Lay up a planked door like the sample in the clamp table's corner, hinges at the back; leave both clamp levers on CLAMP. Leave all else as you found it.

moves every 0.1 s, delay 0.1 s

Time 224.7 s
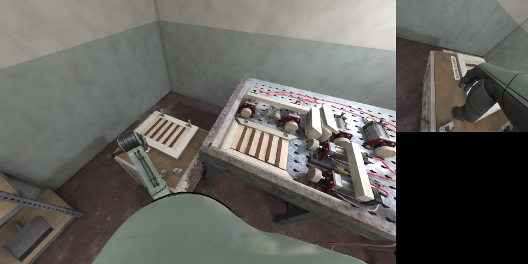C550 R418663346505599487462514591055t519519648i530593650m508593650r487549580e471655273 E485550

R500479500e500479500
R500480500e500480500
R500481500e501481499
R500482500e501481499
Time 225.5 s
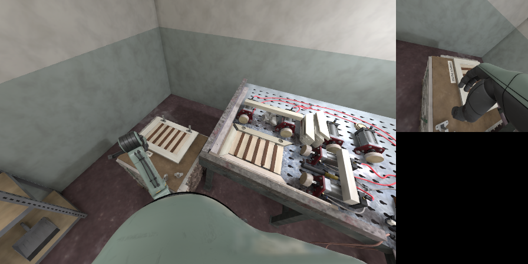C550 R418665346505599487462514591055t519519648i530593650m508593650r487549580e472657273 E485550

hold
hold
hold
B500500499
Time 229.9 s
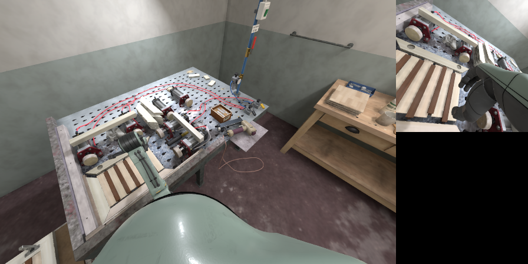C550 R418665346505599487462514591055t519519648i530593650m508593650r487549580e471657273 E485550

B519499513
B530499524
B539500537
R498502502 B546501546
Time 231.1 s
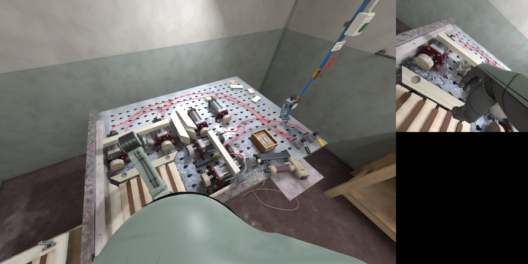C550 R418665345505599487462514591055t519519648i530593650m508593650r487549580e472657272 E485550

B524502519
R502499499 B513502508
hold
hold
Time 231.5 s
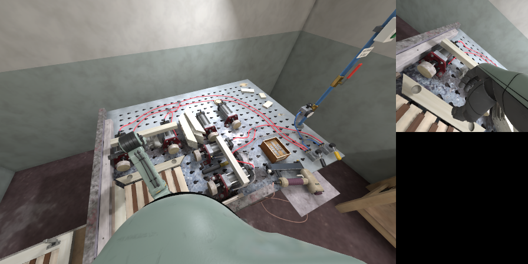C550 R419665345506599487462514591055t519519648i530593650m508593650r487549580e472657272 E485550

hold
hold
hold
R500507501498500499500 B500500500
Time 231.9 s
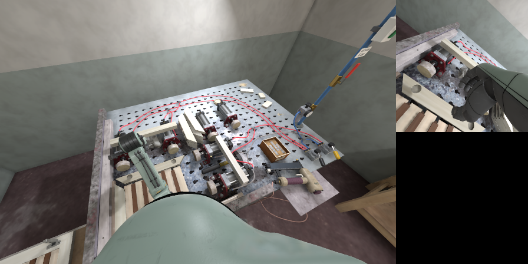C550 R418665345505599487462514591055t519519648i530593650m508593650r487549580e472657272 E485550

R502516501497500499500
R503529502494500498500
R504542503491501496500
R504547504490501495500
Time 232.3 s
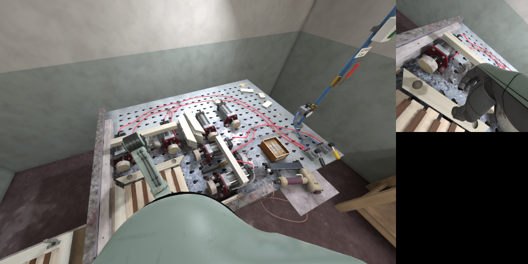C550 R419678346509597478463524590055t519519648i530593650m508593650r487549580e473657273 E485550

R504546503491501496500
R503533502495500498500
R502520500498500499500
R501509499
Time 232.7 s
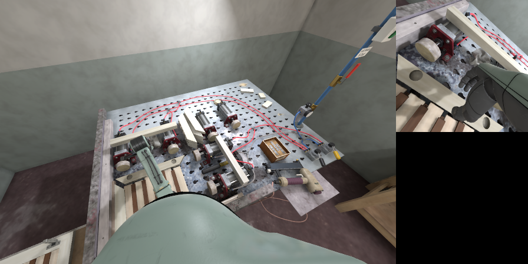C550 R421692347513594468465534587055t519519648i530593650m508593650r487549580e474657273 E485550

hold
hold
hold
hold
R499506500
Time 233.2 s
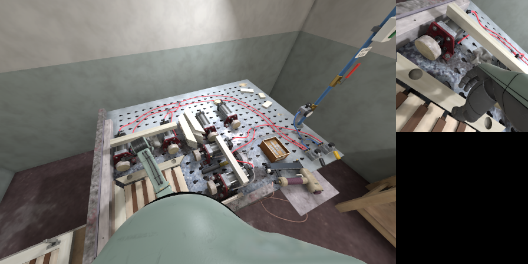C550 R421693346513594468465534587055t519519648i530593650m508593650r487549580e474657272 E485550

R499512500
R500516499
R501517498
R503512493
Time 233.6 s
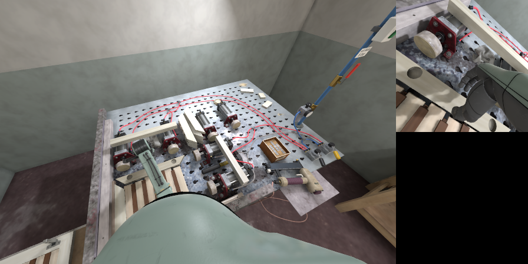C550 R421700346513594468465534587055t519519648i530593650m508593650r487549580e475658271 E485550

R505504489
R505500487
R505500487
R505500487
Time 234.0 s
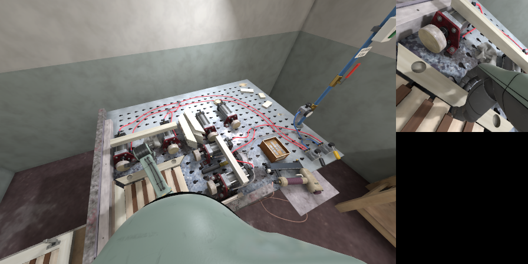C550 R423701341513594469465534587055t519519648i530593650m508594650r487549580e478660266 E485550

R506500488
R505500489499500500500
R504500491
R503501493
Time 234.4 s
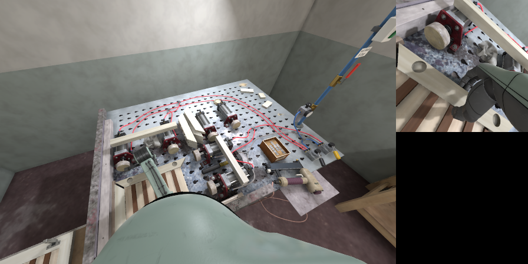C550 R425701336513594468465534587056t519519648i530594650m508595650r487549580e480661262 E485550

R502501494i501498500m500498500
R502500496m501497500
Ri500497500
hold
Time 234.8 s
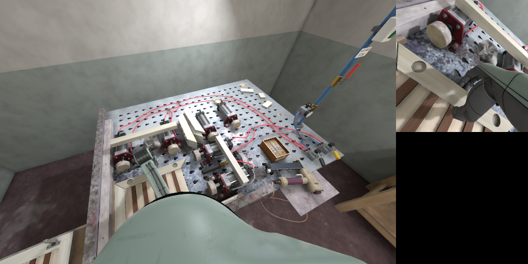C550 R426701335513594468465534587056t519519648i531594650m509594650r487549580e481661261 E485550

hold
R499496503
R498489506m499497499
R501475508500502500500
R508464510501505501500t500498500i500502500m499502500
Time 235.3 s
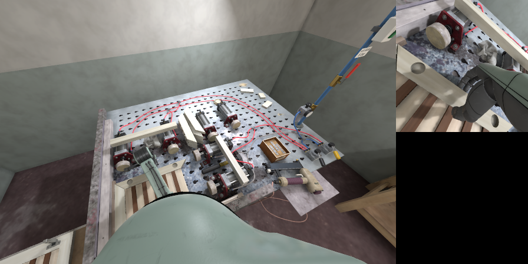C550 R425697337513594468465534587053t519519648i531592650m508591649r487549580e479660264 E485550

R522465520503513502500t500495500i500506500m500507500
R535472530504520502500t500493500i500508500m500509500
R541476535504522502500
R541477537504523502500i500503500
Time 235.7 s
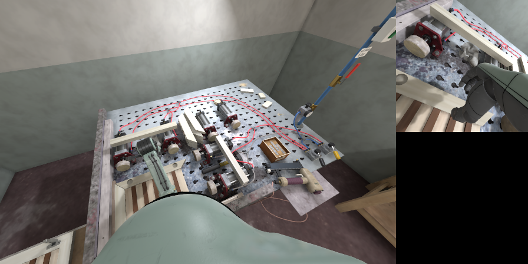C550 R436683347503596471485529595066t519514648i531599650m508599649r487549580e480659270 E485550

R542480537505524501500
R542484537506524501500
R543488538506525500500
R544491538506525499500
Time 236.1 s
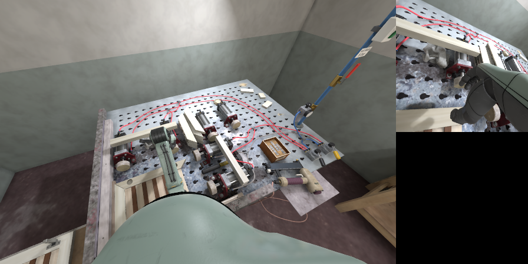C550 R454675363490597479520522596069t519512648i531600650m508600649r487549580e483657277 E485550

R543493539507525499500
R543494538507525498500
R543493538506525498500
R542493539506525497500
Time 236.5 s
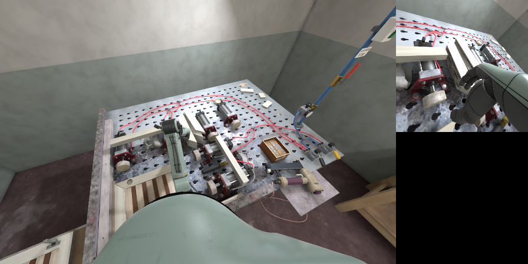C550 R474672380486599493555514582069t519512648i531600650m508601649r487549580e485654286 E485550

R542494539506525496500
R541494538506525496500
R538494535506523496500
R533495531505520496500
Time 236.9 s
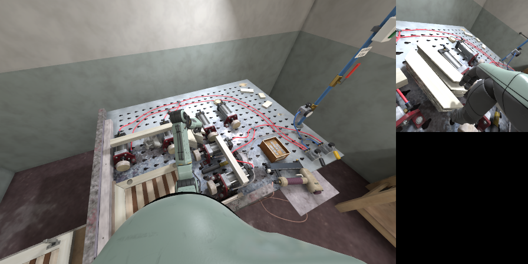C550 R492669397490599505582506557069t519512648i531600650m508601649r487549580e487647298 E485550

R524496522503514497500
R513497514502508498500
R506499506502504498500
hold
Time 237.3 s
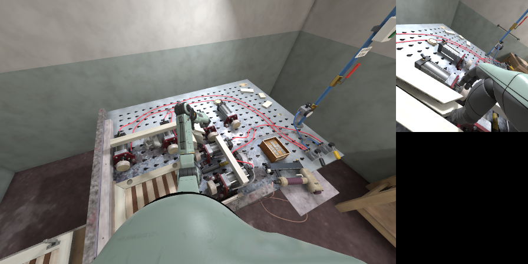C550 R502667406494599511591501541069t519512648i531600650m508601649r487549580e487643304 E485550

hold
R500500501500500500500
R500500501
hold
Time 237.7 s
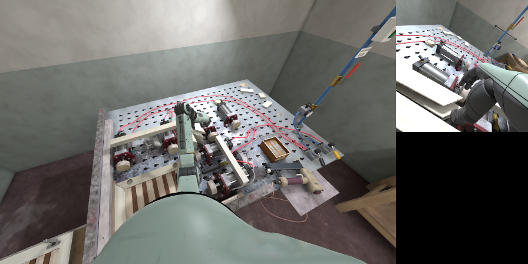C550 R502667407495599511592500540069t519512648i531600650m508601649r487549580e487643304 E485550

hold
hold
hold
R500501499
hold
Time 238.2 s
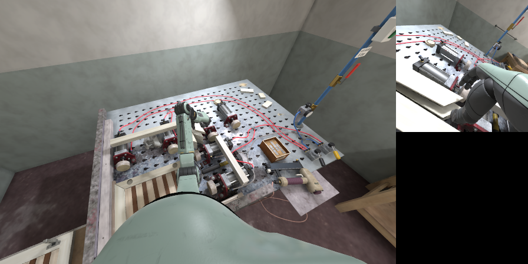C550 R502667406495599511592500540069t519512648i531600650m508601649r487549580e487643304 E485550

hold
hold
R498501506
R495503513
R490506522500499500500
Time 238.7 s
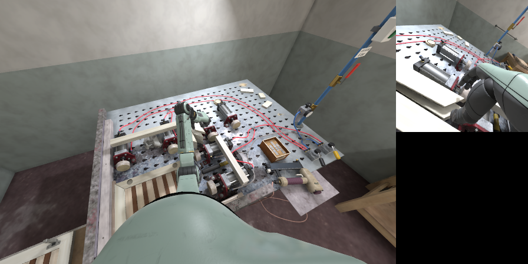C550 R501668409495599511592500540069t519512648i531600650m508601649r487549580e487641306 E485550

R486508530
R485509535500499500500
R485509535
R486508532
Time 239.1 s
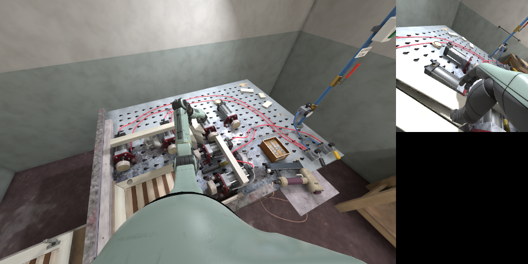C550 R495672423495599510591500542069t519512648i531600650m508601649r487549580e484631317 E485550

R487508530501499500500
R489510524
R492515517
R496517510t500505500i500497500m500497500
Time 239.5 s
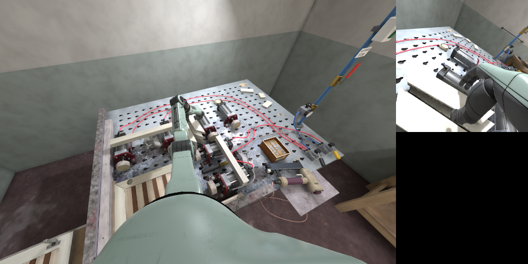C550 R491677434495599510591500542069t519512648i531600650m508601649r487549580e481618326 E485550

R498516504t500506500i500495500m500495500
R499511500i500495500
Rt500499500i499500500m500500501
R500500500t500507500i500497500m500497500r500500499
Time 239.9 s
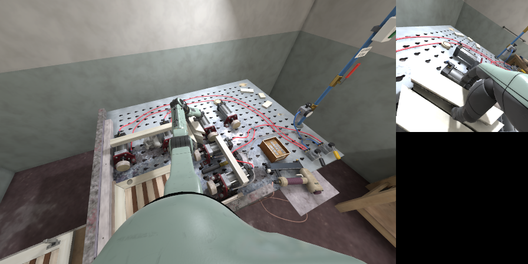C550 R490682435495599511591500542060t520517648i531596650m508596650r487549580e480616327 E485550

Rt500501500i500498500m500499500r500499500
Rt500503500i500495500m500495500r500500501
Rt500503500i500495500m500495500r500500501
Ri500495500m500495500
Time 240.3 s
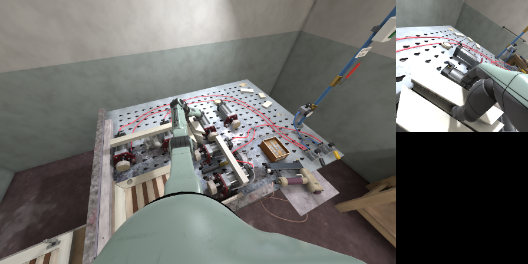C550 R490682435495599511591500542053t519520649i531592650m508592650r487548580e481616327 E485550

Rt500501500i500499500m500499500
Rt501513498i499494499m500494499r500500498
Rt502526495i499488498m500489497r500500496
Rt503533492i499483496m500485495
Rt502531492r500500496
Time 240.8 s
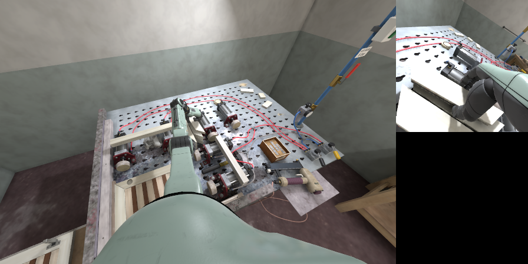C550 R490682435495599511591500542049t520523648i531591650m508591650r487548577e481617327 E485550

Rt502532492i498481496m499482495r500500497
Rm499483495r500500497
Rr500500497
Rr500501497
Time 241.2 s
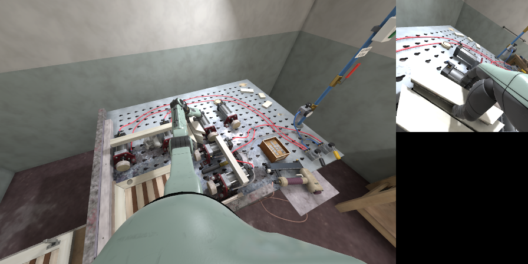C550 R490682435495599511591500542048t519523648i530590650m508590649r487548573e481616327 E485550

hold
Rt503531492i499482497r500501497
hold
R500499501
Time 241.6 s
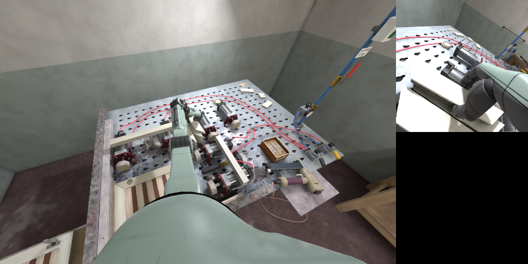C550 R490682435495599511591500542048t519523648i531590650m508590649r487550570e481616327 E485550

Ri498483496m499485495r500502498
Rt503530493m499485496
Rt503529493i498484497
hold
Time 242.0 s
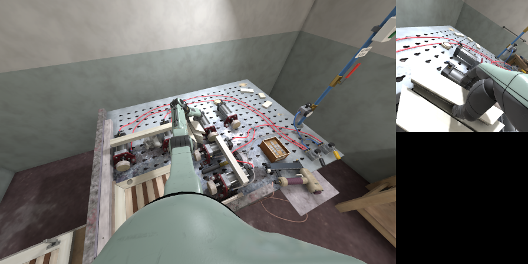C550 R490682435495599511591500542048t519523649i530590650m508590650r487552567e481616328 E485550

R500497499m500486496
R500492499t503528493
R500485500
R501476499
R503469496
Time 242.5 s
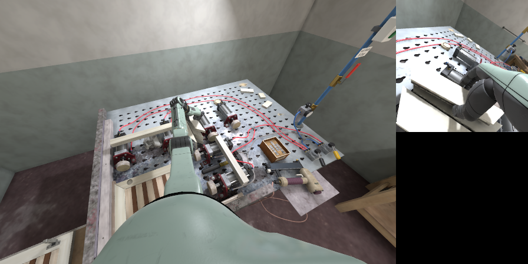C550 R490678435495599511591500542048t520523648i530590650m508590650r487552567e481617327 E485550

R507470490501501500500
R511473484
R516479477501502500500
R520486472502503500500t502527494i499484497
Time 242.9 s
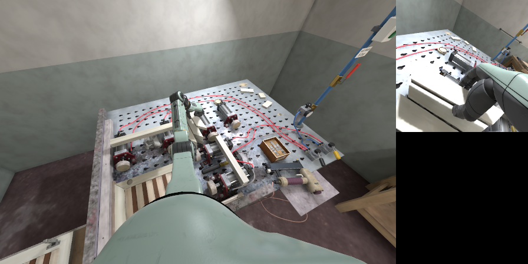C550 R494665430495599512591499541048t520523648i530590650m508590650r487552567e483626321 E485550

R522491469502503500500
R524492466502503500500
R528494460502504500500
R532496455502506499500
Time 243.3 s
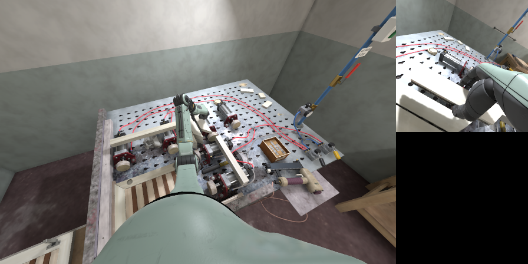C550 R504661415496599517593498537048t520523649i531590650m508590650r487552567e488639309 E485550

R534496452502507499500
R535495450502508499500
R535495450503508499500
R535496451503509499500
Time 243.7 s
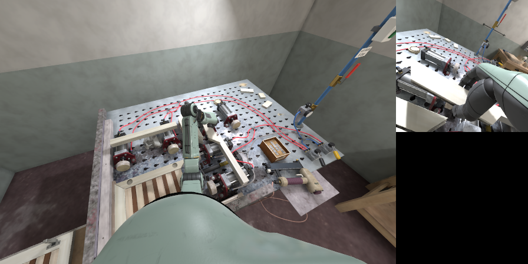C550 R518659394499598521596496527048t520523649i531590650m508590650r487552567e493650293 E485550

R535497450502510499500
R535497450502512499500
R535497451502513499500
R535497451502514498500
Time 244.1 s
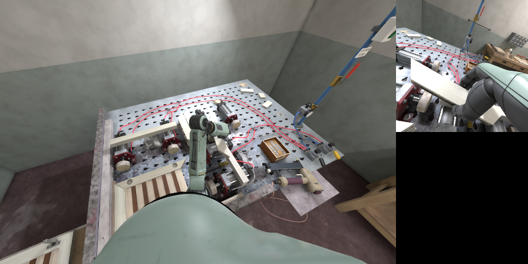C550 R534657372503597526599494511048t520523649i531590650m508590650r487552567e497657279 E485550

R534498450502516498500
R534498450502517498500
R534498451502517498500
R535498451502517497500
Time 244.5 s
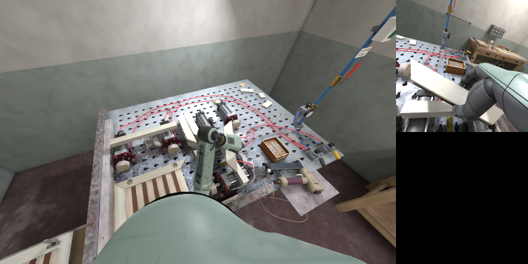C550 R549656350512595528599492487048t520523649i531590650m508590650r487552567e499661268 E485550

R535499450502517497500
R534499451502517497500
R534499451502518497500
R535500451501519497500
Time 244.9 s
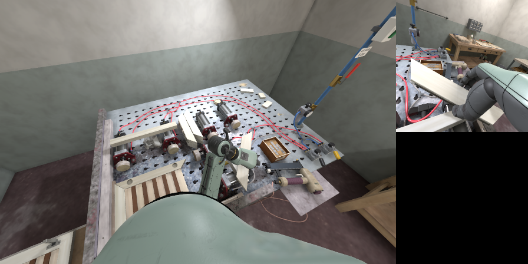C550 R564655328522594528592490463048t520523649i531590650m508590650r487552567e500663258 E485550

R535503451501520496500
R533505453501520496500
R530507458500519497500
R524509466500516497500
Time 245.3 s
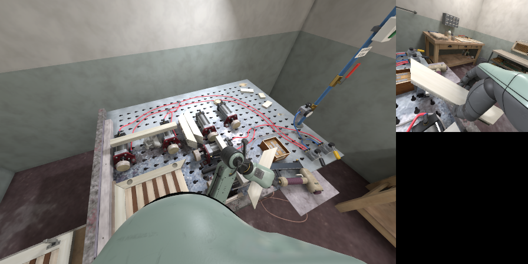C550 R579657307532592522577488438048t520523649i531590650m508590650r487552567e500663252 E485550

R514512481500510498500
R506512493
R502507498
hold
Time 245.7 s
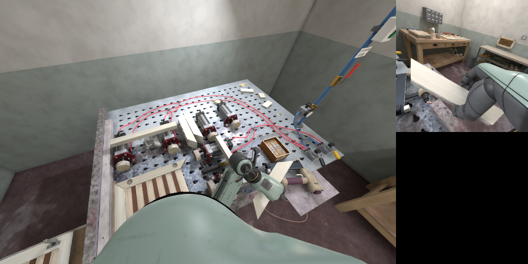C550 R584661299536591518569487429048t520523649i531590650m508590650r487552567e499664249 E485550

R500499500500501499500
hold
hold
B500500501
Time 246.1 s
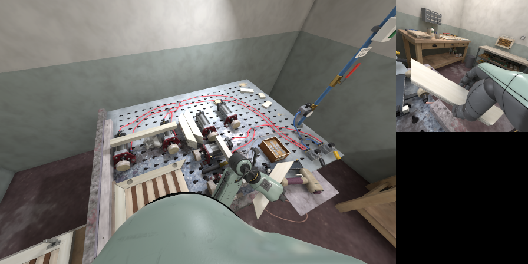C550 R584662299537591518568486428048t520523649i531590650m508590650r487552567e499664249 E485550

B500500506
B500500513
B500500521
R499500500 B500500529
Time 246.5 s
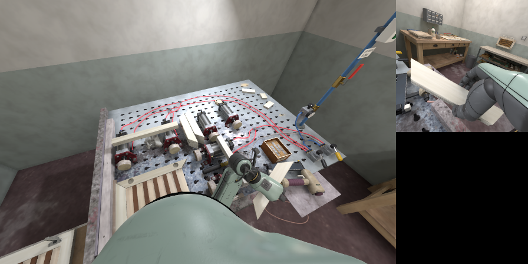C550 R584662299537591518568486428048t520523649i531590650m508590650r487552567e499664249 E485550

B500500536
R499499501 B500500542
B500500547
B500500552
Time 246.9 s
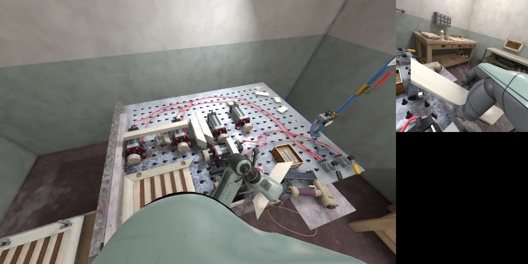C550 R584662300537591518568486428048t520523649i531590650m508590650r487552567e498664249 E485550

R499500500500499500500 B500500557
B500500561
B500500563
B500500565
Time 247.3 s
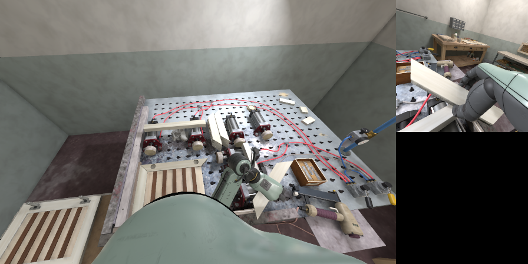C550 R584662300537591518569486429048t520523649i531590650m508590650r487552567e498664249 E485550

B500500566
B500500566
B500500565
B500500563
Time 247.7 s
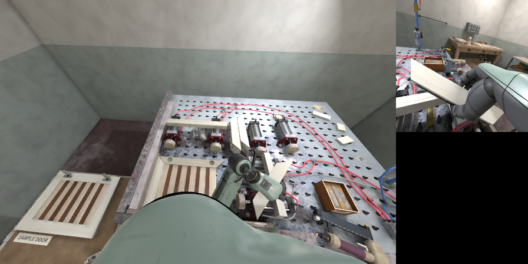C550 R584662300537591518569486429048t520523649i531590650m508590650r487552567e499664249 E485550

B500500561
B500500557
B500500553
B500500548
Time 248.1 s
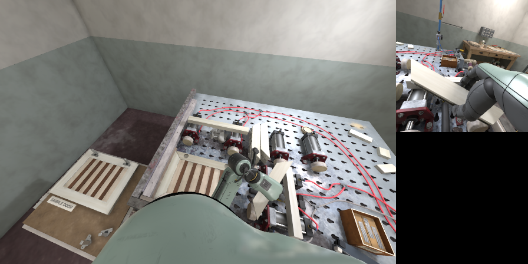C550 R584662300537591518569486429048t520523649i531590650m508590650r487552567e498664249 E485550

R500499499 B500500543
B500500536
B500500529
B500500522
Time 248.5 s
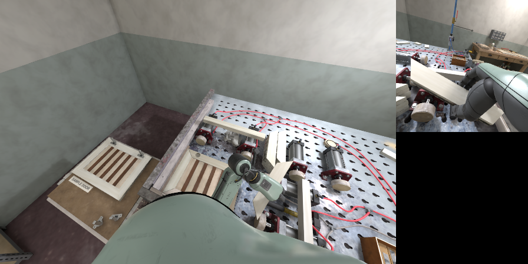C550 R584662299537591518569486429048t520523649i531590650m508590650r487552567e499664249 E485550

B500500514
R501499499 B500500507
Rt503527494i499485497m499487497 B496500506
B487500516
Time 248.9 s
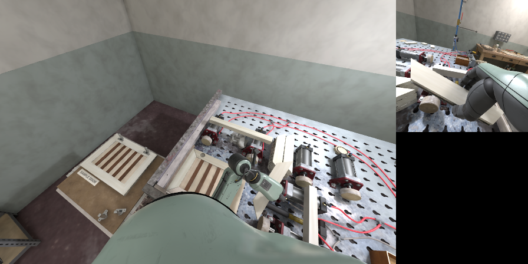C550 R584662299537591518569486429048t520523649i531590650m508590650r487552567e499664248 E485550

B476499530
R499498498t503526494 B466499543
B460498549
B457498554
